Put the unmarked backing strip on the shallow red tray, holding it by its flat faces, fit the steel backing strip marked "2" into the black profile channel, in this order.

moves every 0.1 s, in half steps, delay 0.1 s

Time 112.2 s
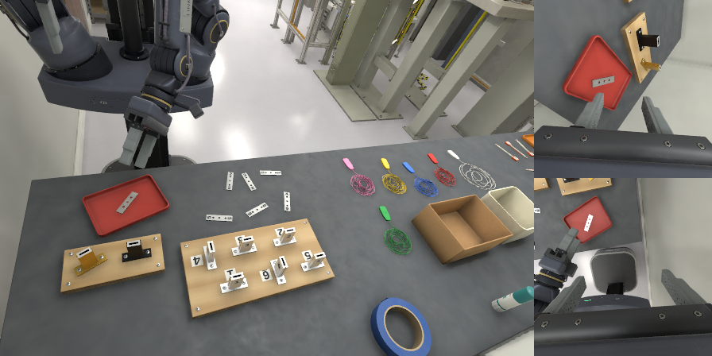C548 R414570363500600500403500477110e363508422 L451624359478564427483423438056e464514431

L529508514501480523500e526506485
L537508515502478527497e532508483
L537508517502478527495e536508483
L539508516501476528500e543510483
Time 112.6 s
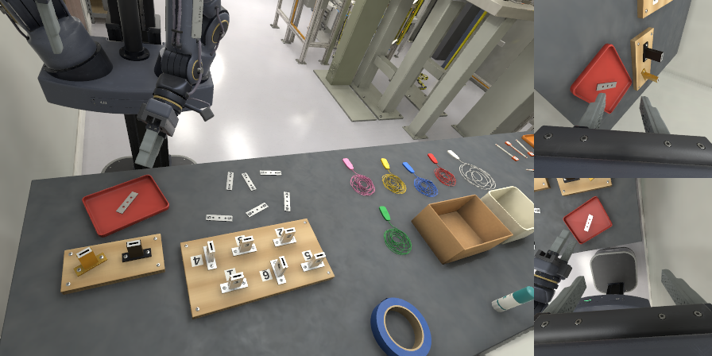C548 R414570363500600500403500477110e363508422 L457625361478561424503423437050e470514428

L539510516501476528497e543514483
L539510516501476528500
L537508517501476528500
L539508516501476528500
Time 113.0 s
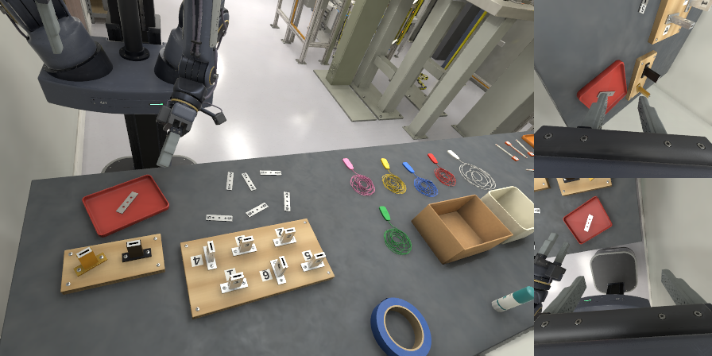C548 R414570363500600500403500477110e363508422 L466628364480558421531427439045e479517425

L539510516501476528495
L539510516502476527500
L538510519503476529500
L537508517501476528500e535516490
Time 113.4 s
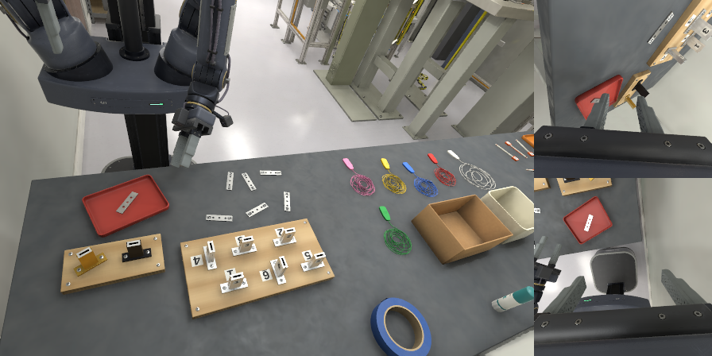C548 R414570363500600500403500477110e363508422 L474630367483554418556437446040e488520422

L539510516501476528495e535518490
L539510516501476528500e538518493
L540510518501476530500e542518496
L537510517501476528500e540516499
